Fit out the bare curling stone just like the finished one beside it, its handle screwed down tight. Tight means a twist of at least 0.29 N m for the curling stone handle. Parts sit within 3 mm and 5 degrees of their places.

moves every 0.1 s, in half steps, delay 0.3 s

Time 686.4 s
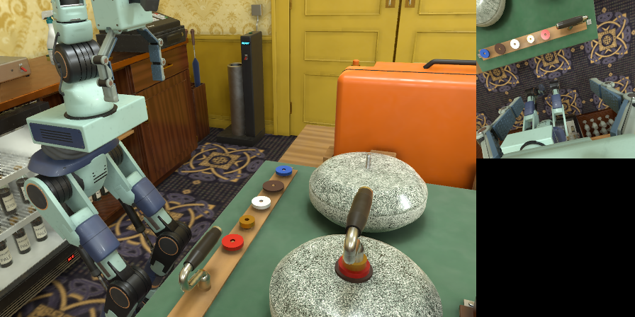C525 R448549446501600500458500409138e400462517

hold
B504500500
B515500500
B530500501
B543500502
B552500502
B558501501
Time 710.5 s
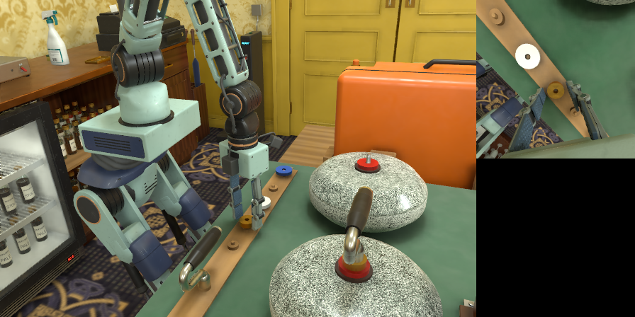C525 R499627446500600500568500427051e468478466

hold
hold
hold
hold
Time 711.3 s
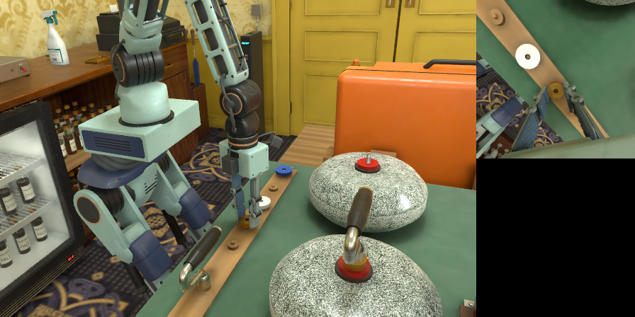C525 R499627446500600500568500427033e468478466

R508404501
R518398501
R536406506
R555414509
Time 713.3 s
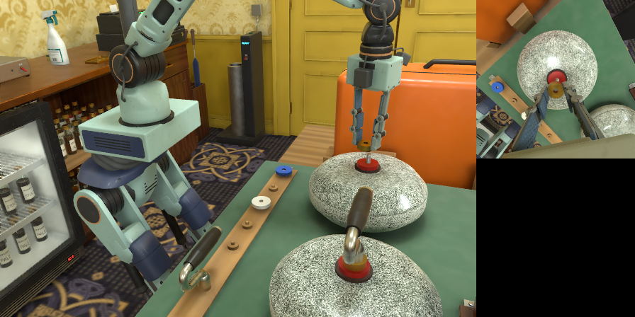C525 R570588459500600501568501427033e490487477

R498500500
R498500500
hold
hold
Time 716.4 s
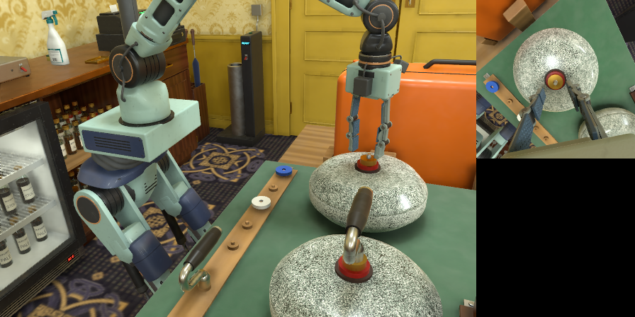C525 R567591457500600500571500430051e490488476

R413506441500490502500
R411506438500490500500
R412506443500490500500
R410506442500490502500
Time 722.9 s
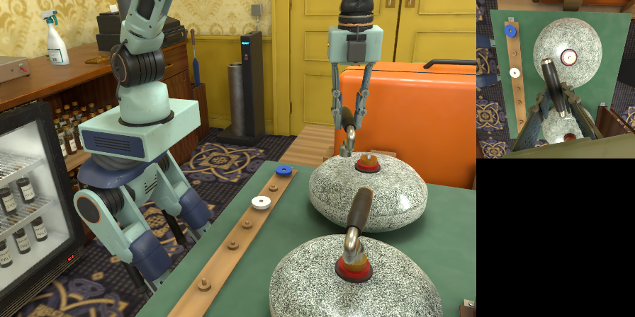C525 R557571450499600500599501487026e476479471

R516520511
R506514503500500498500
hold
hold
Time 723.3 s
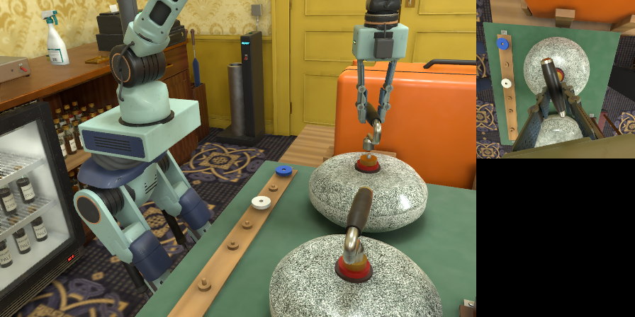C525 R570573459499600500600501491026e487486473

hold
hold
hold
R498498500
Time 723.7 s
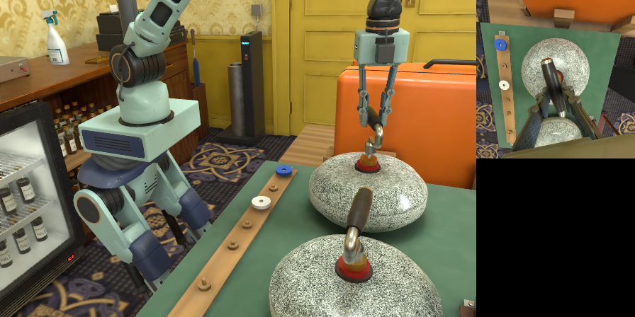C525 R571575459500600500600500491026e487487473

hold
R498496502
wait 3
R498502500
R498506502
R498506502
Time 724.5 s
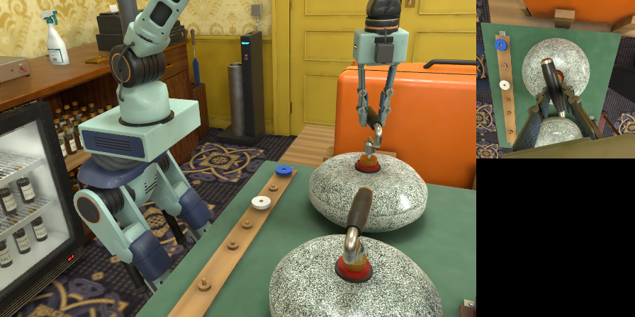C525 R571575459500600500600500491026e487486473

R500504500
R500504500
R500506500
R500506500
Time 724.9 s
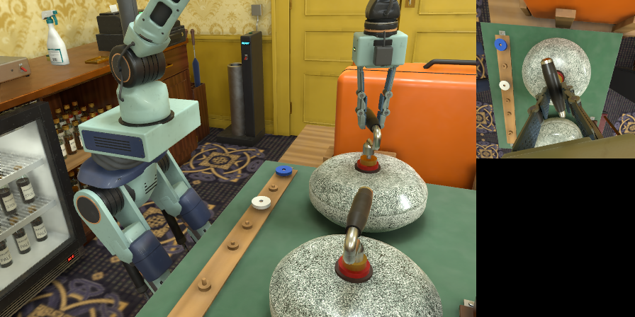C525 R570577460500600500600500491026e487486473

R500506500
R498504502
R498504502500502500500
R498504502500516500500
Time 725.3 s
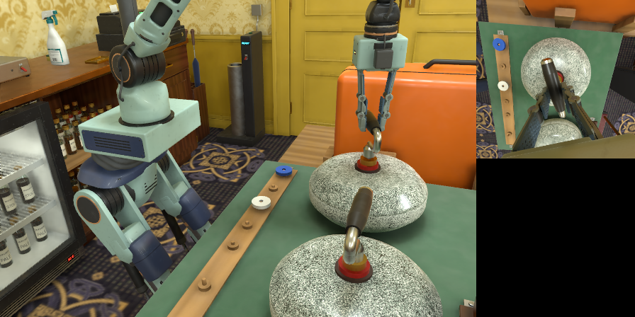C525 R571578460500600500600500491026e487487472

R498504502500534500500
R498504502500556500500
R498504502500576502500
R498504502500584502500
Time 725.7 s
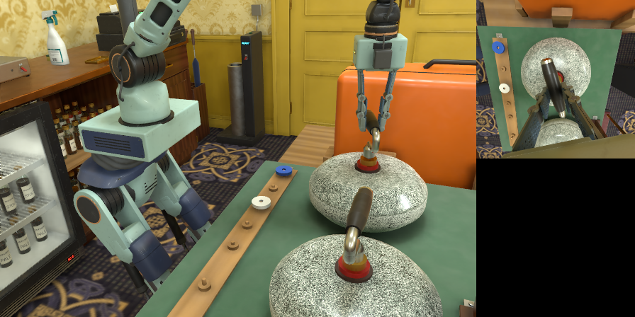C525 R571578460500600500598500482026e487487473

R496504501500586502500
R496504501500586502500
R496504501500586502500
R496504501500586502500
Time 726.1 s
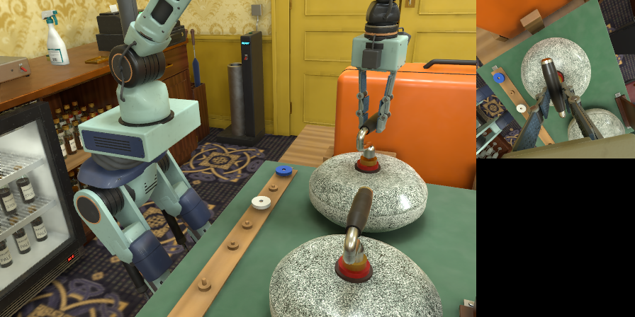C525 R571578460500600500574500433026e488486476

R496504501500586502500
R495504503500586502500
R495504503500586502500
R495504503500582502500
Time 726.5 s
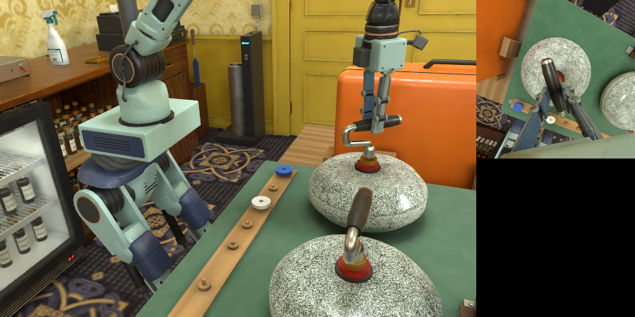C525 R571578459501600500519500402026e489485480

R495504503500578502500
R495504503500560502500
R495504503500540502500
R495504505500520502500
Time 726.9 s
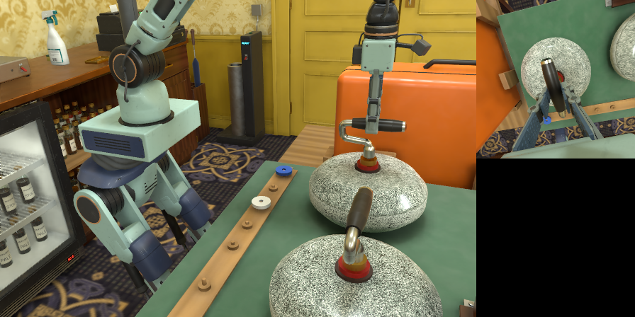C525 R571578459501600500457501410026e491484484

hold
hold
R500498500500500500500
hold
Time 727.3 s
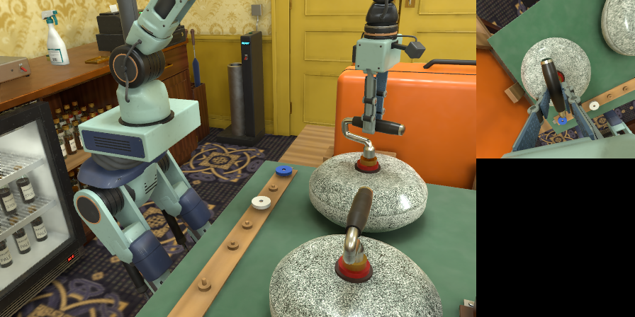C525 R571578459501600500436501423026e491484486

hold
hold
R500500502500500500517
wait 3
R500498498
R498486500500500502500
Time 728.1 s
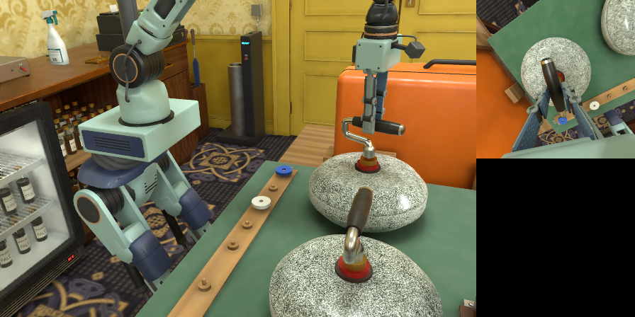C525 R571578459501600500436501424033e491484486

R498468500
R499458504
R501460506500500502460
R510474528500500500460
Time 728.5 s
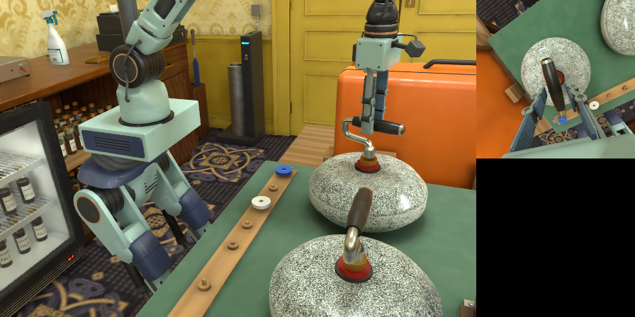C525 R571577459501600500436500424044e491484486

R518492552500500500460
R532512554500500500465
R544528540
R550538506
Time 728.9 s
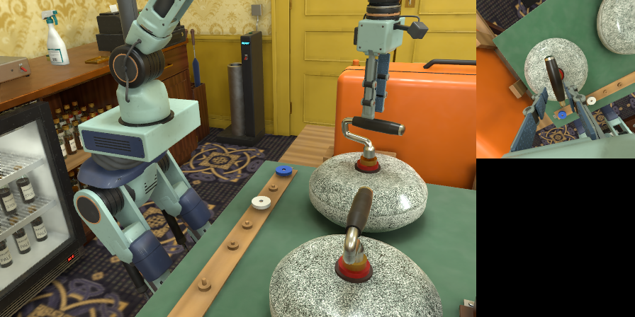C525 R572569462500600500436500423035e490482488

R547538473
R536526443
R520512426500496500500
R492502415500494500500
